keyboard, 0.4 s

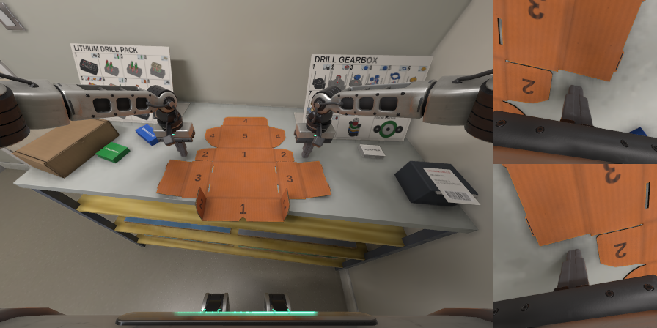R 216 437 415, 0 100 0, -100 0 2, 0. L -231 437 422, 0 100 -1, -100 0 1, 0. Base. Head 0 50. Camera 1320, 0 77 64, 100 0 0

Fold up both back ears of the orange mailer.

R> a6 f13 w2 z40 L> d9 f12 z40
